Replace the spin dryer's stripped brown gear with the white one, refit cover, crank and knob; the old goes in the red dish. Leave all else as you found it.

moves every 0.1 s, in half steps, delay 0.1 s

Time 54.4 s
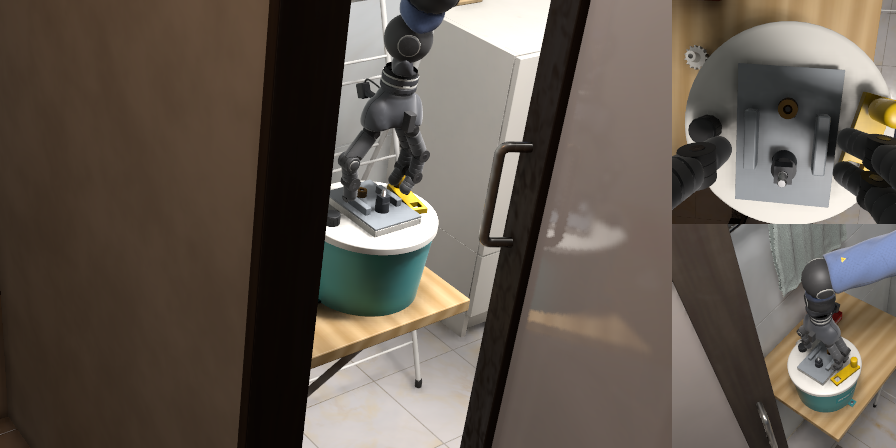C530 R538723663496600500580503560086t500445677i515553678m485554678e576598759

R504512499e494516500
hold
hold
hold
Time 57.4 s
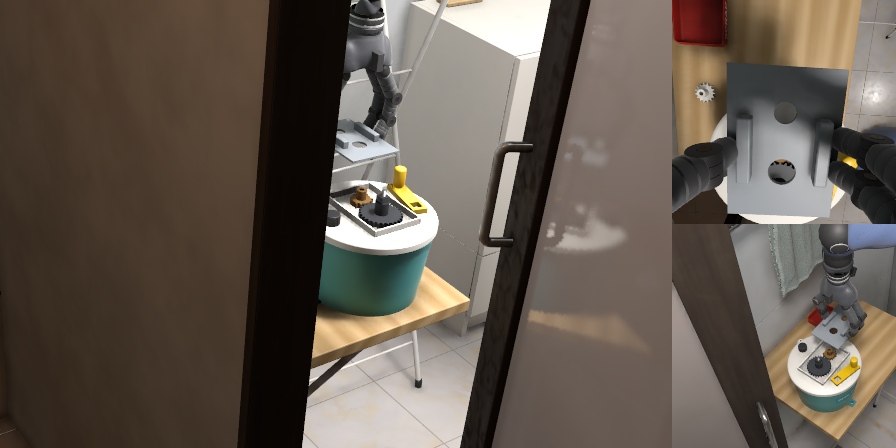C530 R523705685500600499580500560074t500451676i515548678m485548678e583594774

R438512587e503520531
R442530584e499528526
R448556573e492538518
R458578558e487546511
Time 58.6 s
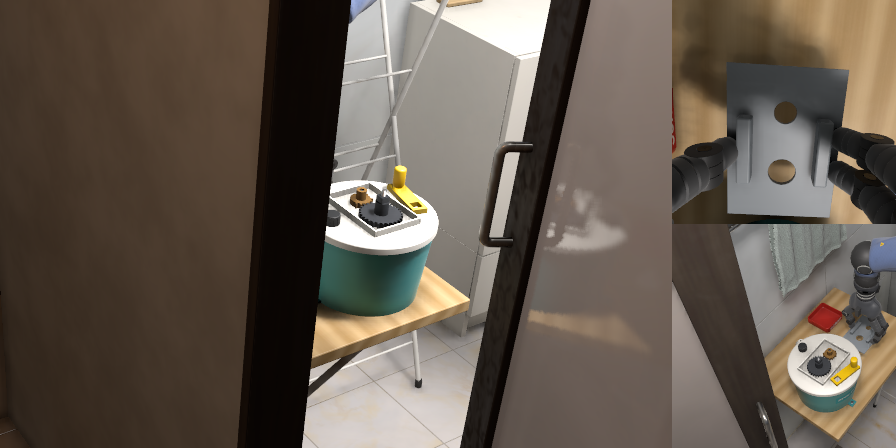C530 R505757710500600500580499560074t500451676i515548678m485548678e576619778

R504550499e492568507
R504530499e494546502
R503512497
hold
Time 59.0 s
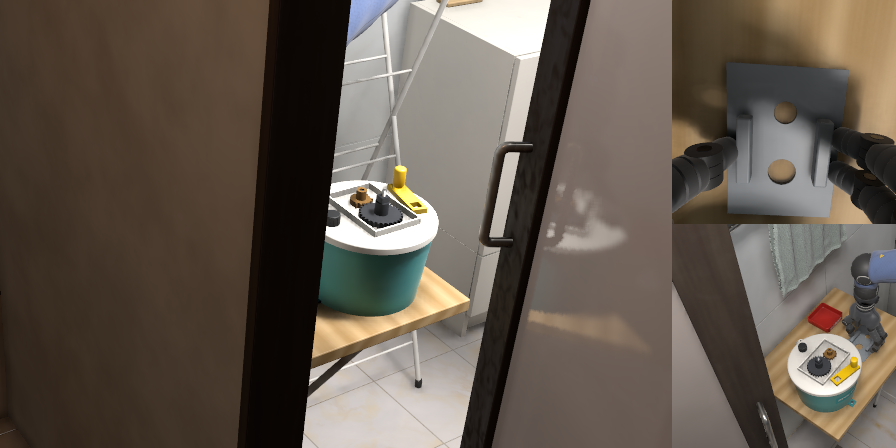C530 R505767710500600500580500559074t500451676i515548678m485548678e574632779

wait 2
Rt500511499i500489499m500490499
R502498499t500504500i500496500m500497500
R504496499t500499500i500501500m500501500
R504490499t500498500i500502500m500502500
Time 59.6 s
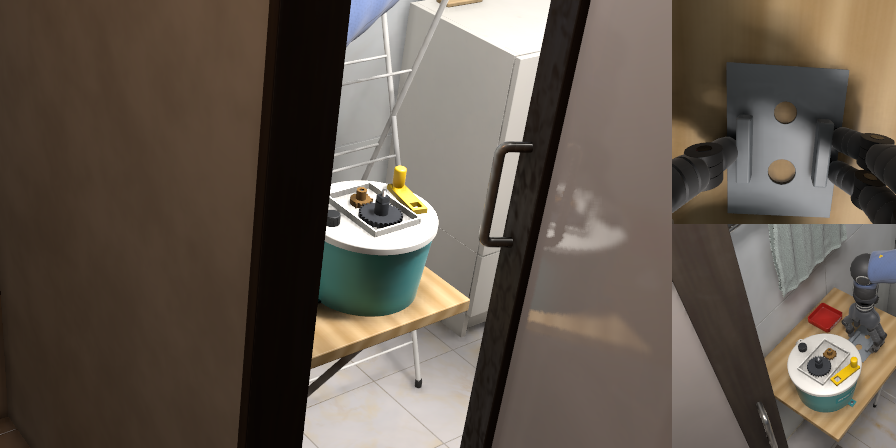C530 R505767709500600500580500559075t500451677i515548678m485549678e574632778

R504478499t500497500i500504500m500504500
R502460499t500496500i500505500m500505500
R504434499500500504500t500495500
R504412500501500508500
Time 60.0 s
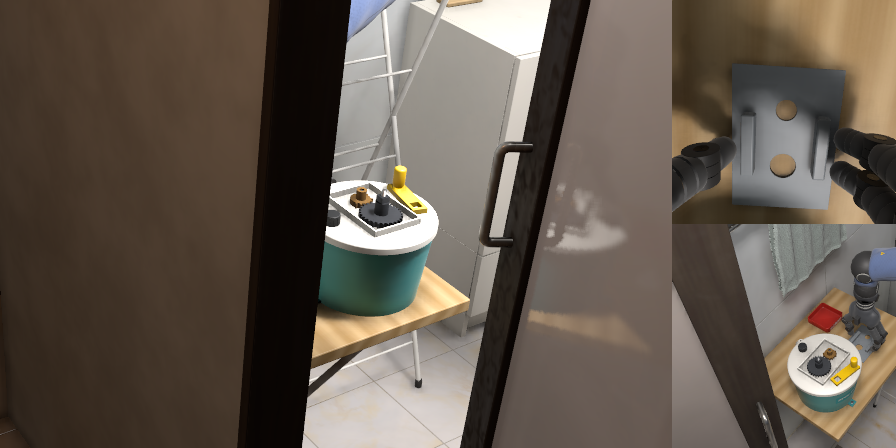C530 R505763709500600500580500559081t500448677i515552678m485552678e575630780

R504396500502500510500e517456522
R506388498502500510500e518452519
R505384496502500512500e520452520
R509386495502500512500e520456518
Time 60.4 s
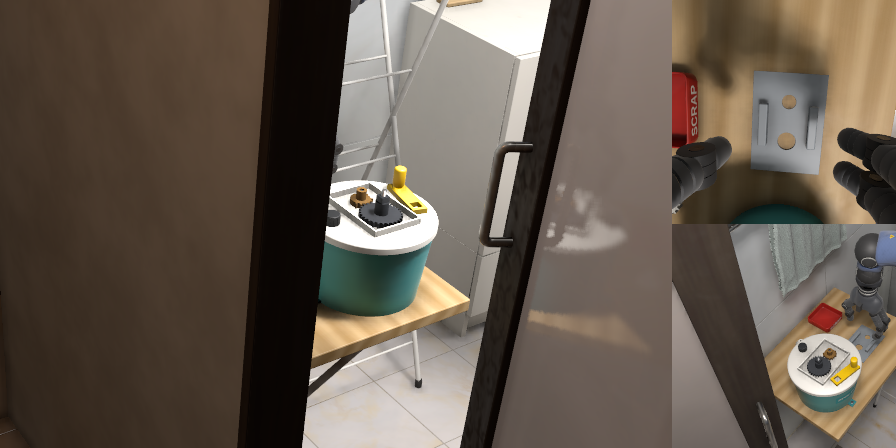C530 R505742709492600500580506559087t500445677i515554678m485554678e579620787

R520390484503500514500e518458515
R530396472503500518500e519456512
R548412452504500522500
R562430438503502525500
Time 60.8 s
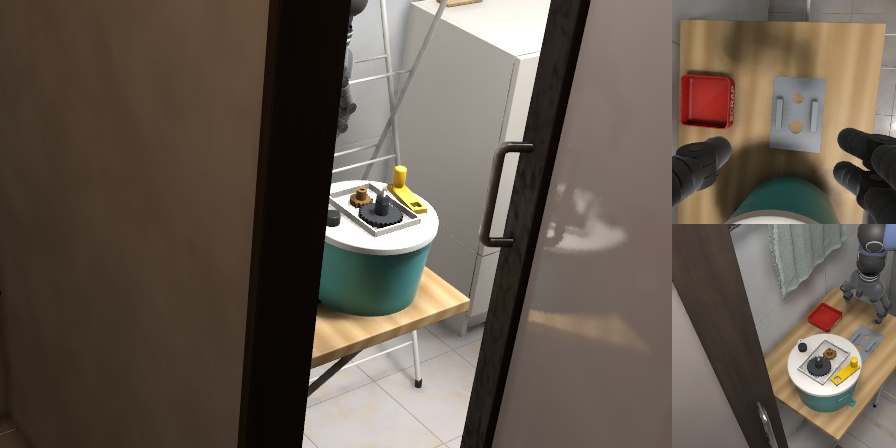C530 R508718706480598501579515560087t500445677i515554678m485554678e585610792

R573454426503502526500
R577476420503500526500e488472457
R578490418505500526500e481466437
R578498418503500526500e482446413
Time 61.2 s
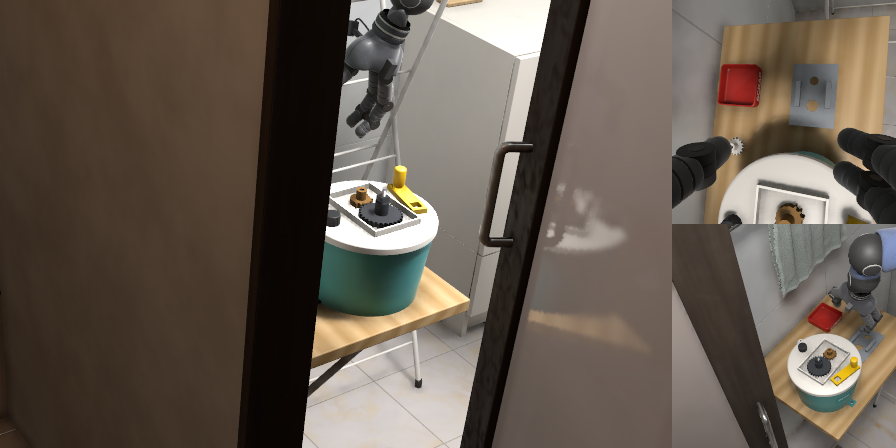C530 R523707691460592504575530560087t500444677i515554678m485554678e585602787

R579506419503500525500e482442396
R576506425503500525500e480456384
R557512442503500518500e484466395
R537518463502500512500e494466415
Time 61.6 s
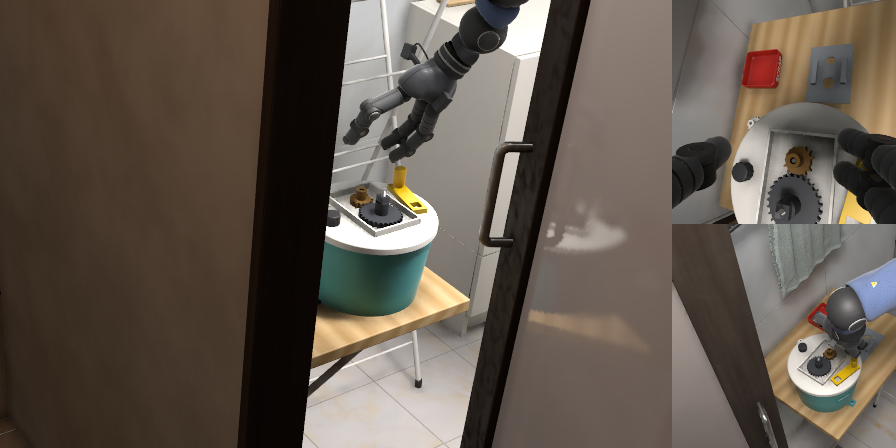C530 R539708673443582506567543560087t500444677i515554678m485554678e581590763

R520512484e500478453
hold
R503496501
hold
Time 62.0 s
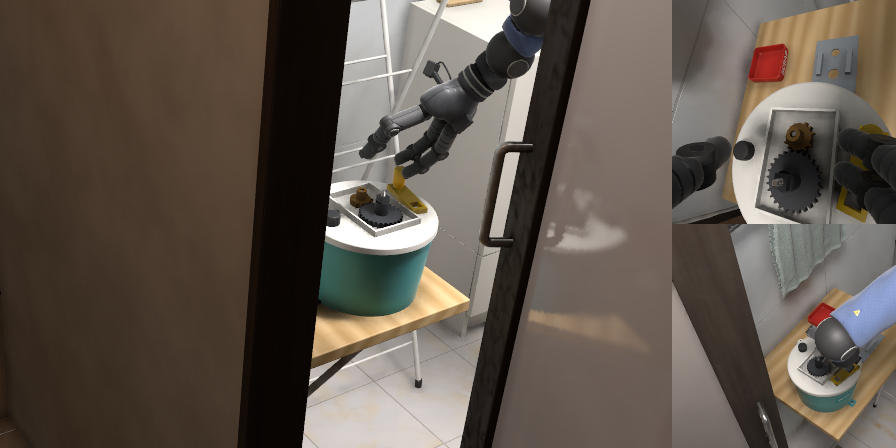C530 R543711669438578507565546561087t500444677i515554678m485554678e581584751

hold
hold
R497500499500500494500t500508500i500493500m500493500
R494504500500500487500t500512500i500488500m500488500
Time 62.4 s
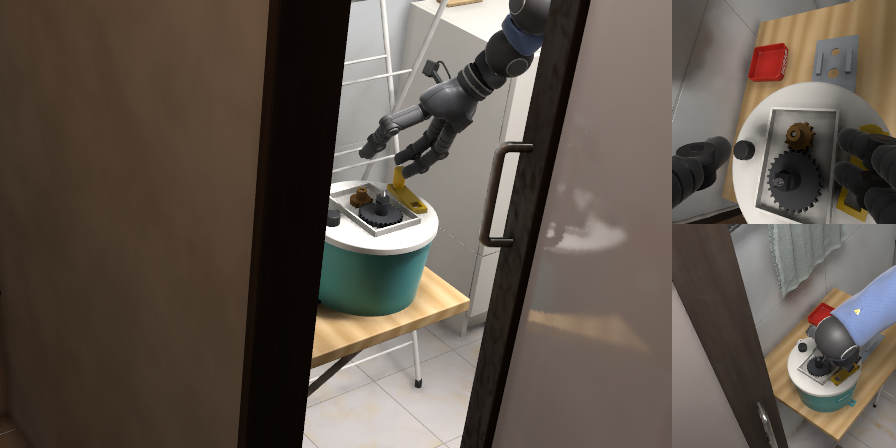C530 R543711668439579507565545561087t500444677i515554678m485554678e580584751

R488506502497500480500t500512500
R485508501497500474500t500512500i500488500m500488500
R482510503498500471500t500512500i500488500m500488500
R480510499496498472500t500512500i500487500m500487500
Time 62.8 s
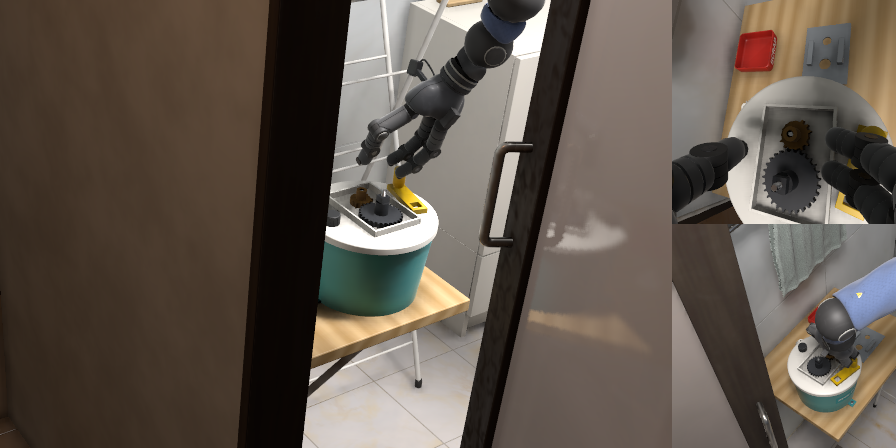C530 R541713669451587506571536560062t500457677i515542679m485542678e580588758

R480510499495498470500t500512500i500487500m500487500
R483510500495500470500t500502499i500498499m500498499e496526523
R484512502495500470500t500507498i500494498m500494498e495520510
R484514502497500469500t500501500i500498500m500498500e491526503
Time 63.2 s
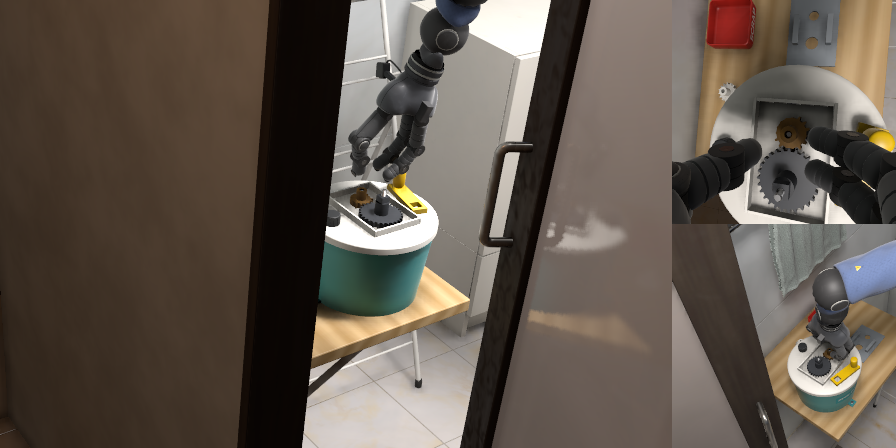C530 R536716669472596503578521560035t500470677i515529678m485529678e580593764

R485516501498500471500t500507499i500494499m500494499e486532497
R487522500497500474500t500510497i500491498m500491498e485532493
R493528498497500480500t500499500i500500501m500500501e486528490
R500528500498500488500t500502500i500497500m500497500
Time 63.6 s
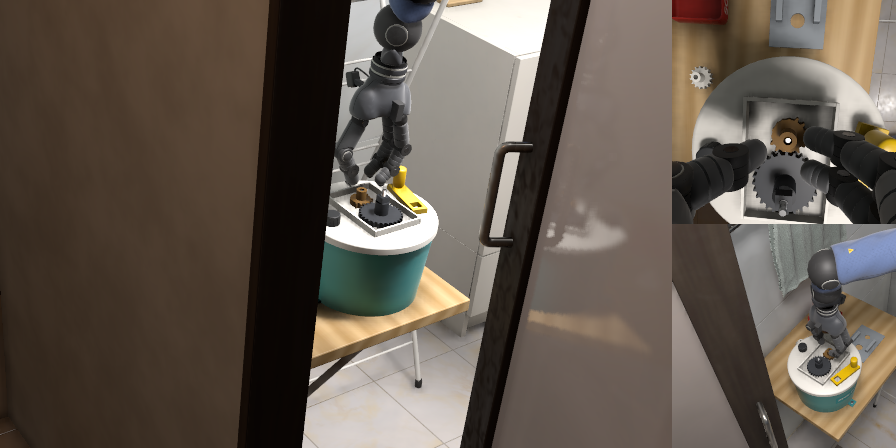C530 R533721670494600501580504559025t500476675i515524677m485524677e577598763

R504524499t500495502i500503501m500503501
R504516499t500503500i500497499m500497499
Rt500498502i500501501m500501501
R502500499t500499501
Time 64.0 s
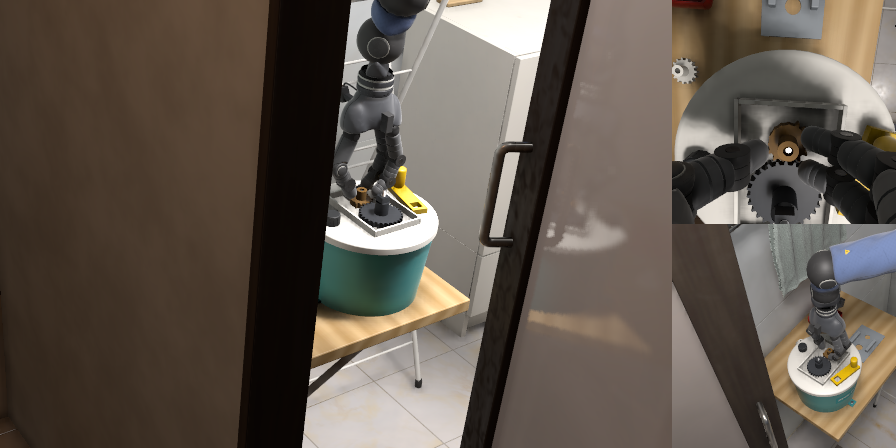C530 R533727669500600500581500559025t500476675i515523677m485523677e576602762

Ri500502501
hold
Rt500504500i500495500m500495500
R504498500t500505500m500494500
Rt500505500i500494500m500494500
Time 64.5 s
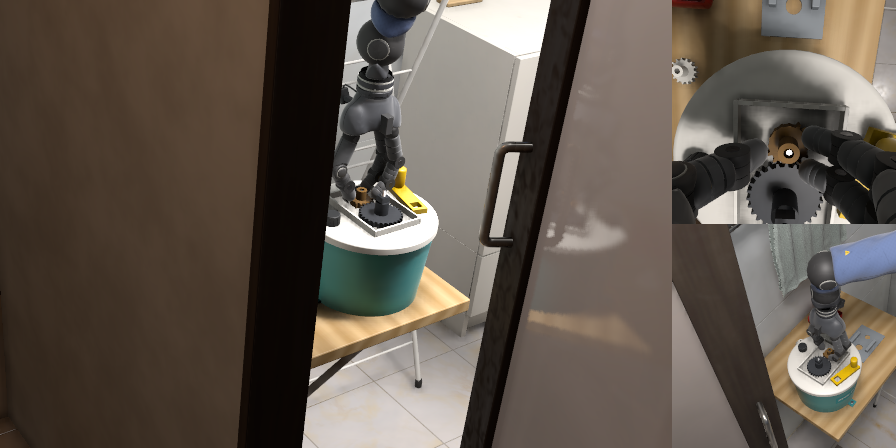C530 R533727669500600500580500559025t500475677i515523678m485523678e576602762

Rt500505500i500494500m500494500
Rt500505500i500494500m500494500
Rt500505500i500494500m500494500
Rt500505500i500494500m500494500
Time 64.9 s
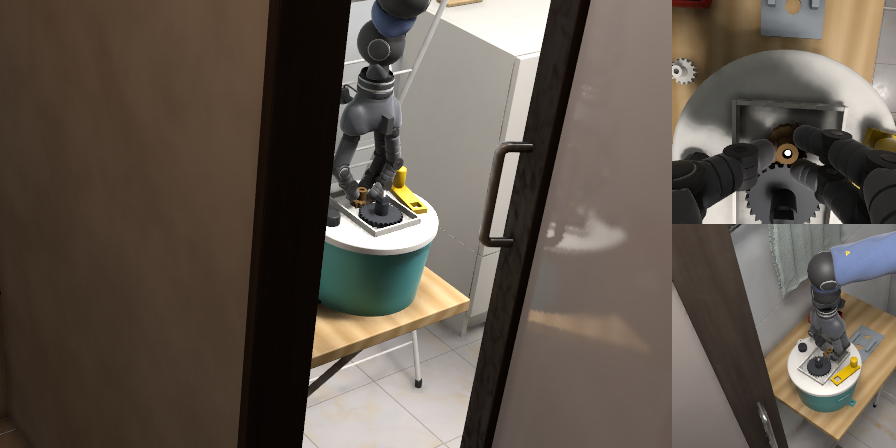C530 R533728670500600500580500559011t500482677i515516678m485516678e576602762

Rt500499500i500499500m500494500
Rt500501499i500497499m500499499
Rt500505498i500495498m500498499
R502498499t500510497i500492497m500496498
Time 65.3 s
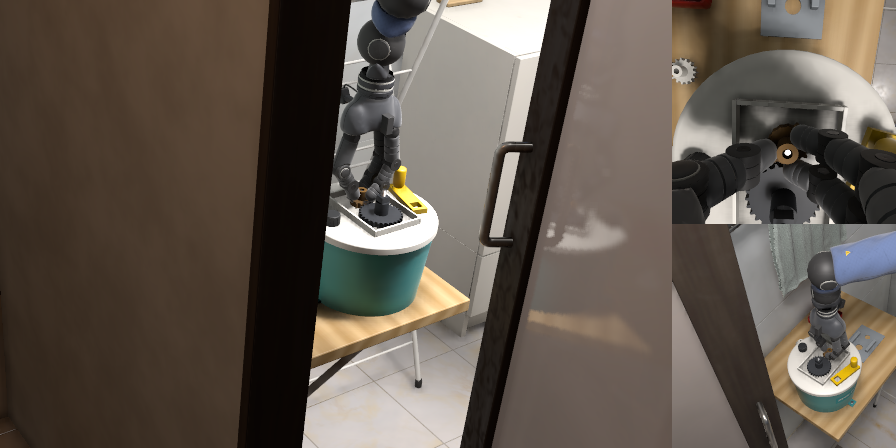C530 R533727670500600500580500559007t500483677i515514679m485510679e576602762

Rt500511496i500491496m500494497
Rm500494497
Rt500506497i500493497m500496498
R504494500i500494498
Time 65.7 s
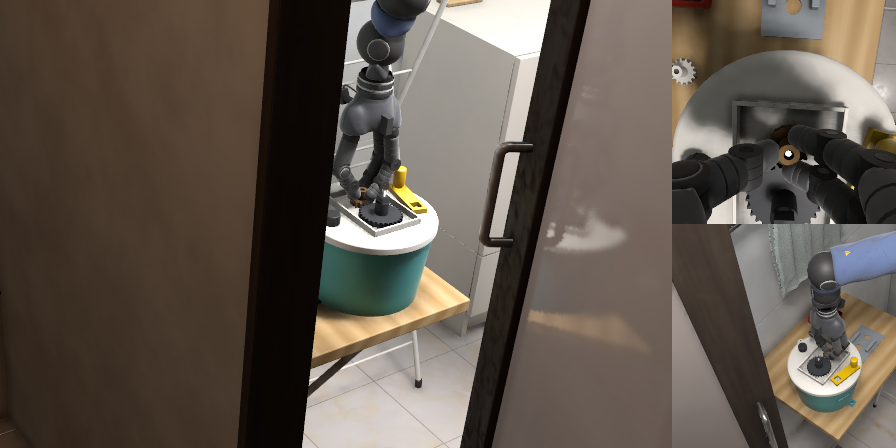C530 R533728670500600500580500559002t500486676i515512678m485509677e576602762

R504478500
R502458499t500507498
R500432500500496500500
R489416506499492503500e518462508
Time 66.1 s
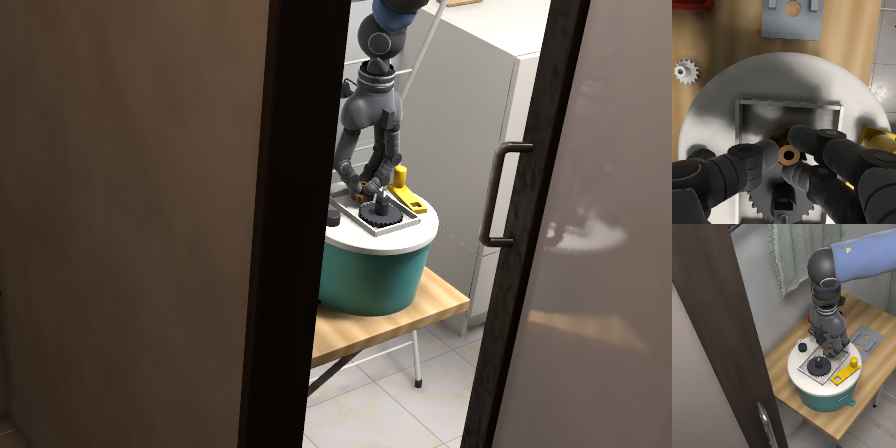C530 R533722670500600500580501560003t500485676i515513678m485509677e577598764

R452432520496484508500
R415460536495474510500
R396482543496470512500t500507497i500493497m500495498
R394498542495470515500t500508497i500492497e495528521
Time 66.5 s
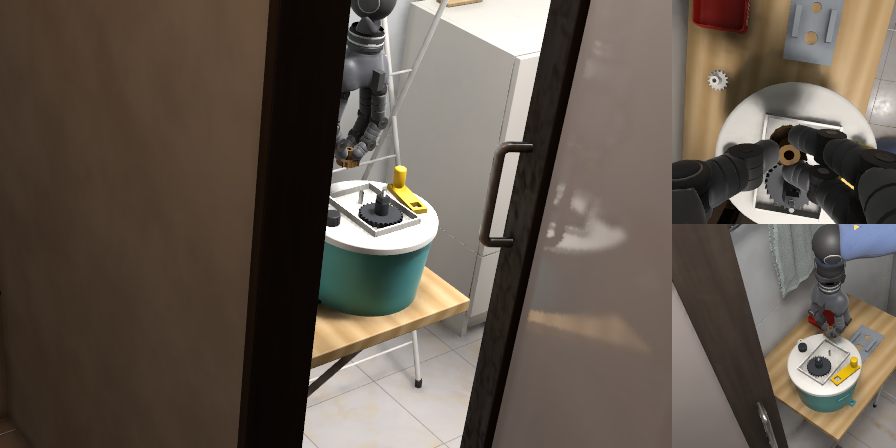C530 R522710674495600497572506569003t500486676i515513678m485510677e580594767

R395512539495472515500t500509496i500491497m500494498e487550522
R400526535494474513500e483560517
R409544525496478512500e479568506
R421558517498484511500
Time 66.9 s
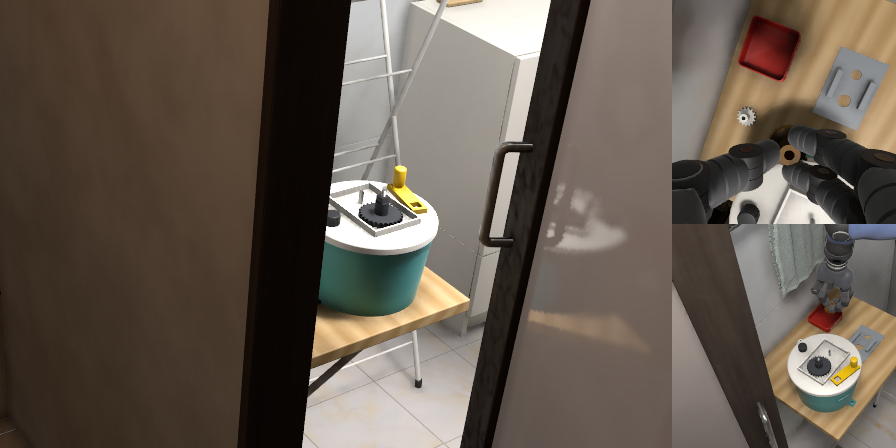C530 R499713683488599491555514582002t500486676i515513678m485509677e578602771

R430572511499488509500
R434584505499488509500
R438594500499490509500
R444598498498492507500
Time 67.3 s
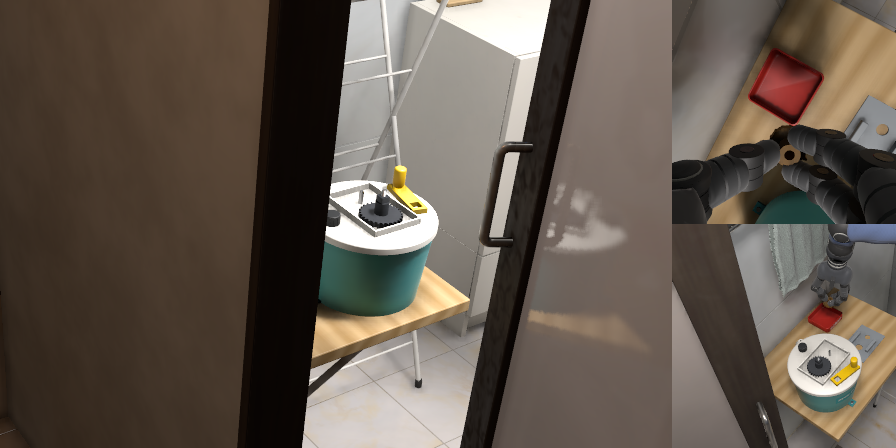C530 R481729686484598488544518588002t500486676i515512678m485509678e574614767

R452590497498494505500
R460574496498496505500e481572473
R473554497500496504500e487564481
R489536500500498504500e491544486
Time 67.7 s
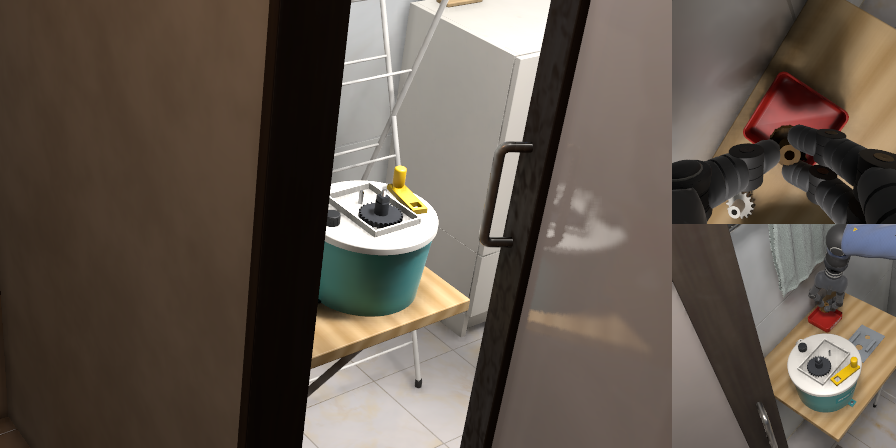C530 R469748686482597486539520590002t500486676i515512678m485509678e569627760

R497518499i500492497e495524491
Rt500506498i500494498m500496499e497512493
hold
hold
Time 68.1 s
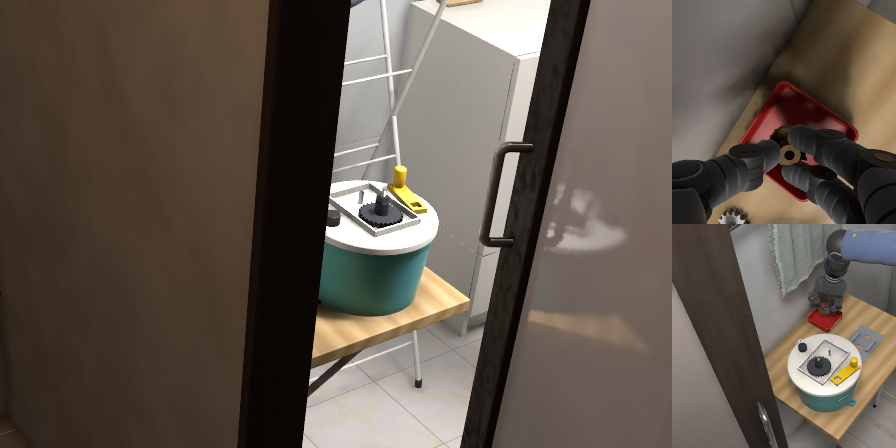C530 R467754686481597486538521590002t500486676i515513679m485510678e568631759

Rm500496498
R504500499
R504502500
R504504500
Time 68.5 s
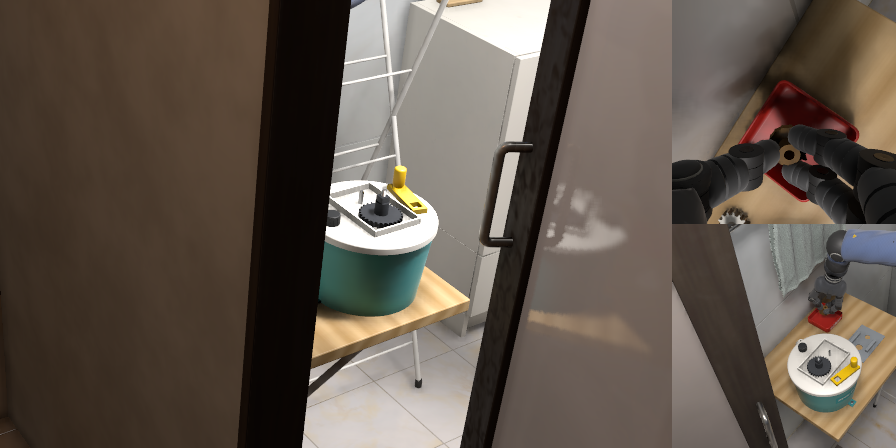C530 R467754686480597486538521590003t500486676i515513679m485509678e568632759

R505504502
R505506502
R503504503
R503504501
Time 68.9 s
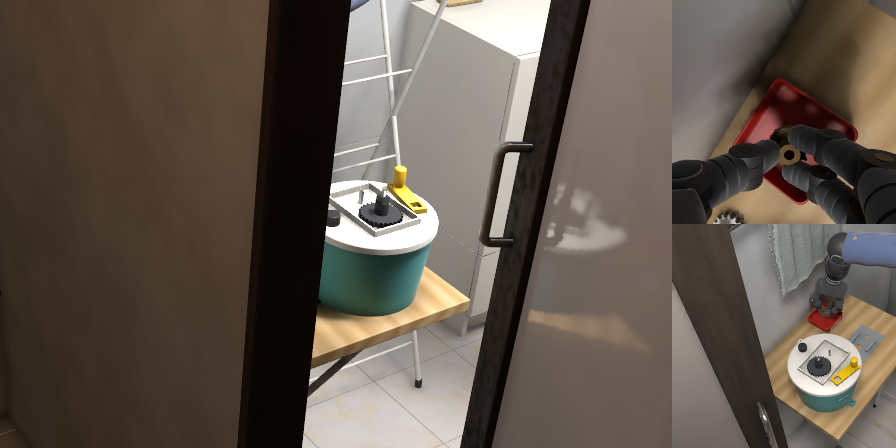C530 R468756686480597486538521590003t500486676i515513679m485510678e568633760

R502506499498500501500
R504506499
R502506499
R502506499
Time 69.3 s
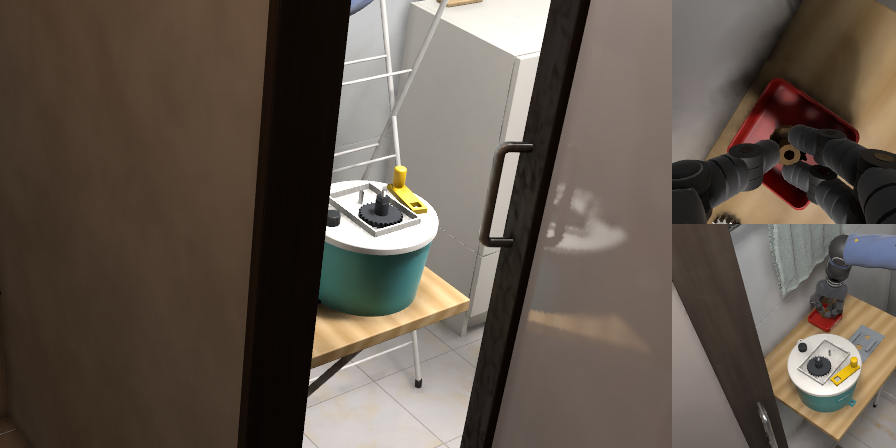C530 R468758686480597485538521590003t500486676i515513679m485510678e568634760

R504508499
R504508500
R503508501
R502506499
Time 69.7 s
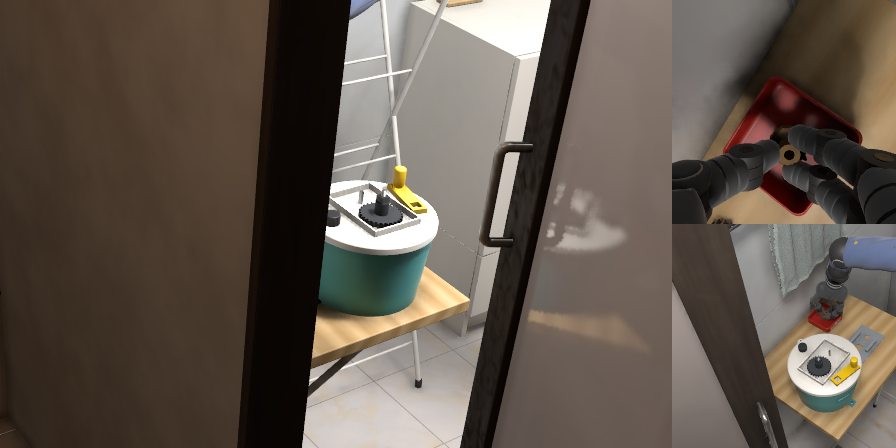C530 R468761686480597485538521590003t500486676i515513679m485510678e568635760

R504506499
R504506499
R502506499
R502506499
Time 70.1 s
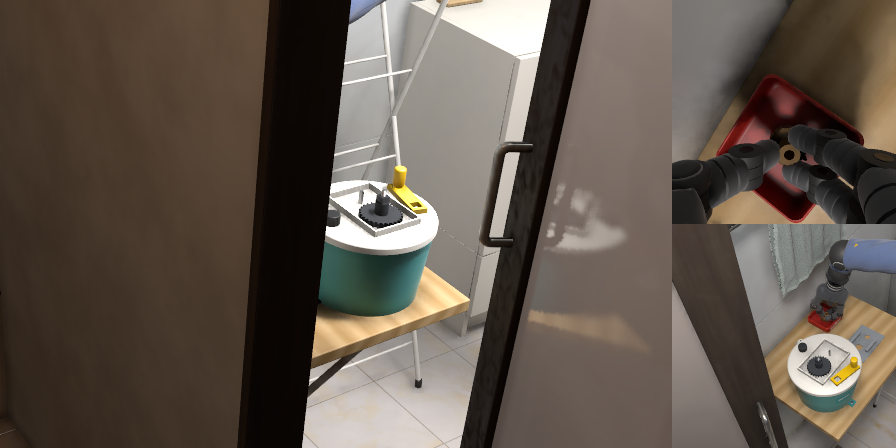C530 R468763686480597485538521590003t500486676i515513679m485510678e568637759

R504496499
Rt500508497m500496499
R502496499i500493497
hold
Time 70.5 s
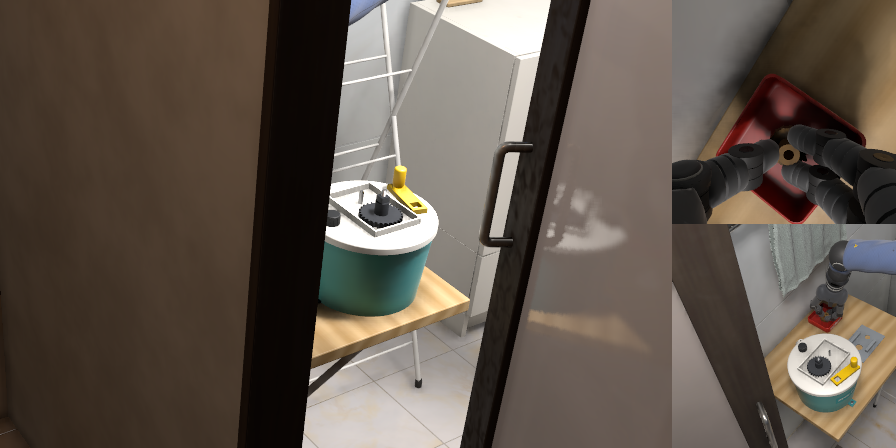C530 R468763686480597485538521590003t500485677i515512679m485509677e568637759

hold
hold
Rt500496499i500503499m500499500
Rm500499500
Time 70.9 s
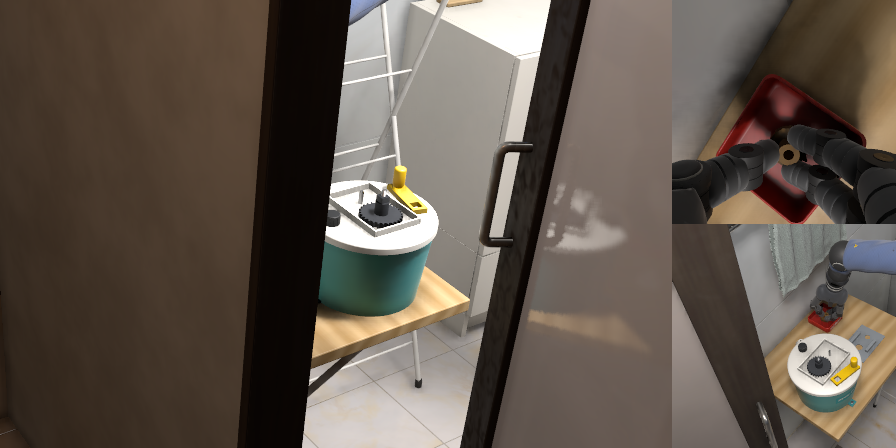C530 R468763686480597485538521590003t500485677i515512678m485509678e568637759

Ri500503500m500499500
Rt500496499i500503499
Rt500494500i500503499m500501500
Rt500493501i500503499
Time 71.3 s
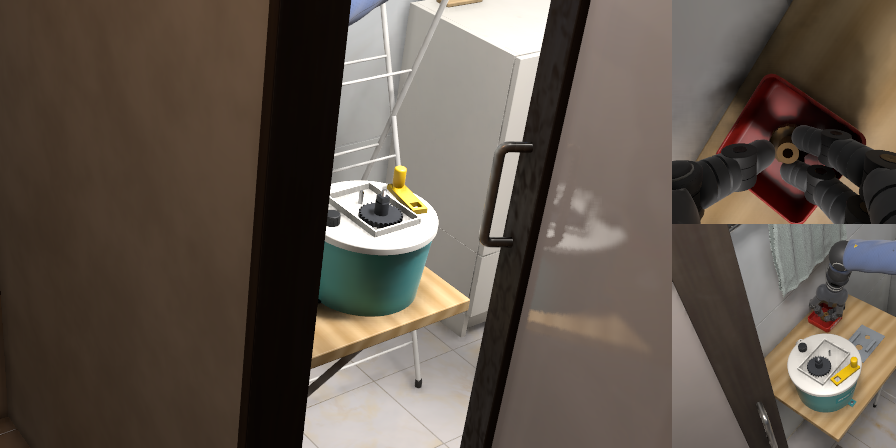C530 R468763686480597485538521590010t500479675i515516677m485508677e568637759

Rt500494501i500505500
Ri500506501
Ri500506501
Ri500504501
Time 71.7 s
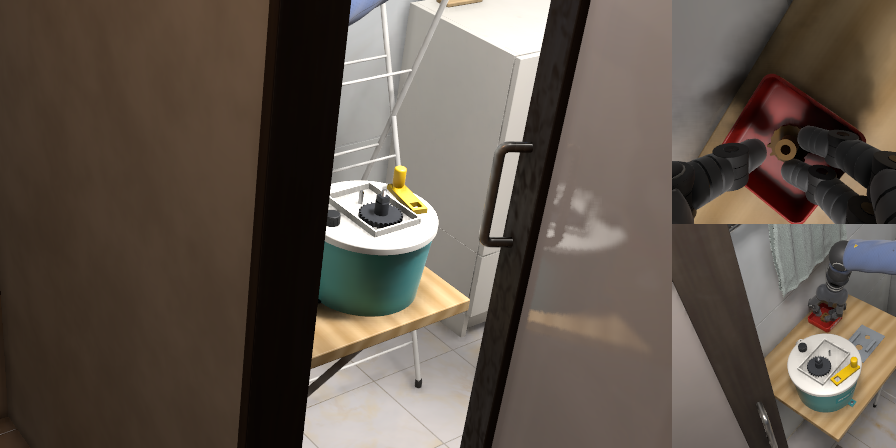C530 R468763686480597485538522590019t500474676i515521677m485509677e568637759

hold
Rt500501500
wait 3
R503494501
hold
hold
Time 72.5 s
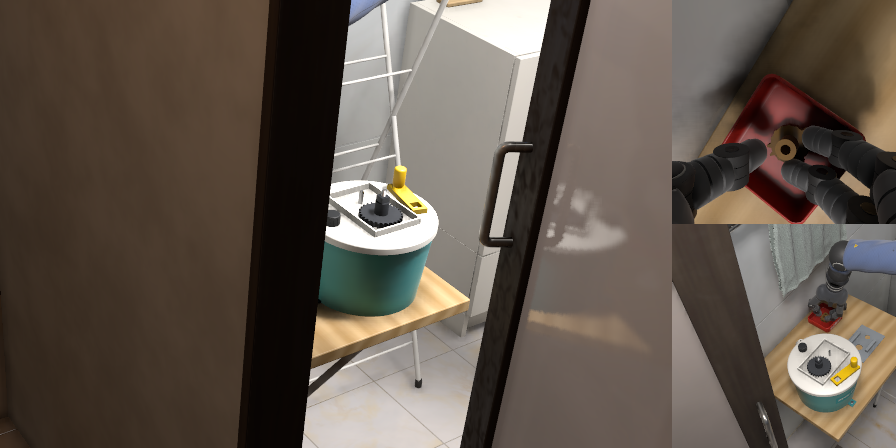C530 R468763686480597485538522590019t500474676i515524678m485509677e568637759

hold
R504482499m500515500
R506466498497500499500
R510448492489494493500
